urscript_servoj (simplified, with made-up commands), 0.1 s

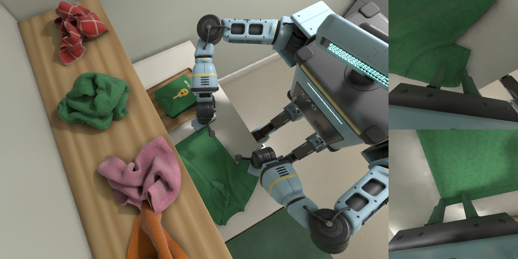R joints 110 43 -119 103 -100 60 -34, 457 -232 20, 0 1 -100, 99 13 0, 39. L joints 111 14 -123 112 -105 59 50, 353 44 19, -1 -1 -100, -78 -63 2, 39. Torso joints 439. Base. Camera 683 82 1044, -17 -30 -94, -88 48 0
right: servoj([1.9166, 0.7459, -2.0793, 1.8028, -1.7494, 1.0428, -0.5859])
right: rq_move(165)
left: servoj([1.9363, 0.2514, -2.1404, 1.9469, -1.8297, 1.0357, 0.8764])
left: rq_move(165)
set_torso([0.439])
set_base([0.000, 0.000, 0.0000])

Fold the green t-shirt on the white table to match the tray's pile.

right: servoj([1.9106, 0.7437, -2.0803, 1.7984, -1.7543, 1.0381, -0.5851])
left: servoj([1.9305, 0.2496, -2.1433, 1.9415, -1.8346, 1.0331, 0.8761])
